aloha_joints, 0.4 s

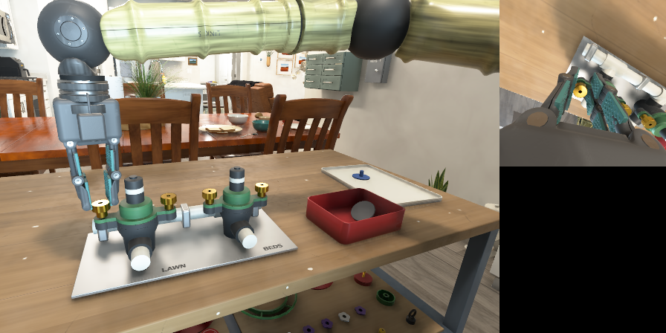R joints 100 -13 80 66 105 83 77, 699 393 918, 0 1 -100, 1 -100 -1, 24. Torso joints 567. Camera 221 424 1105, 79 -53 -31, -55 -83 4
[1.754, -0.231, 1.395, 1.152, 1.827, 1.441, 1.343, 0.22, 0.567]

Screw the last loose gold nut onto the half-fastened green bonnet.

[1.768, -0.226, 1.377, 1.165, 1.843, 1.436, 1.701, 0.31, 0.567]
